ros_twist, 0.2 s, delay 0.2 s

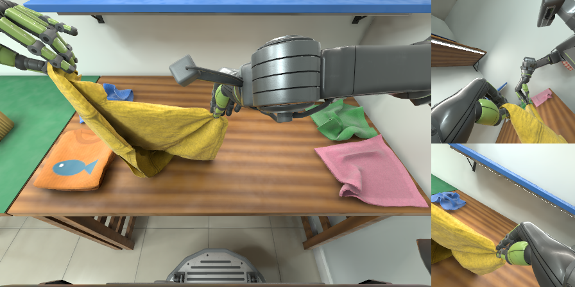R 403 -2 215, 16 24 -96, 98 7 19, 0, tips 15 43 125, 22 55 127, 2 48 124, -12 47 122, -28 49 109. L 383 249 330, 9 -73 -68, -8 67 -73, 0, tips 15 -39 125, 22 -52 126, 6 -48 125, -12 -47 122, -28 -87 110. Base. Head 0 52. Camera 97 2 487, 62 0 -78, 0 -100 0

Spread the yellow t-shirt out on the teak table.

right_twist: {linear: {x: -0.019, y: -0.091, z: 0.103}, angular: {x: 0.10, y: -0.16, z: 0.00}}
right_gripper: {position: 0.000}
right_thumb: {thumb_x: 0.000, thumb_y: 0.000, thumb_z: 0.000}
right_index: {index_x: 0.000, index_y: 0.000, index_z: 0.000}
right_middle: {middle_x: 0.000, middle_y: 0.000, middle_z: 0.000}
right_ring: {ring_x: 0.000, ring_y: 0.000, ring_z: 0.000}
right_little: {little_x: 0.000, little_y: 0.000, little_z: 0.000}
left_twist: {linear: {x: -0.007, y: -0.035, z: 0.073}, angular: {x: -0.03, y: 0.00, z: 0.19}}
left_gripper: {position: 0.000}
left_thumb: {thumb_x: 0.000, thumb_y: 0.000, thumb_z: 0.000}
left_index: {index_x: 0.000, index_y: 0.000, index_z: 0.000}
left_middle: {middle_x: 0.000, middle_y: 0.000, middle_z: 0.000}
left_ring: {ring_x: 0.000, ring_y: 0.000, ring_z: 0.000}
left_little: {little_x: 0.000, little_y: 0.000, little_z: 0.000}
cmd_vel: {linear: {x: 0.000, y: 0.000}, angular: {z: 0.00}}
head: {pan: 0.00, tilt: 0.00}
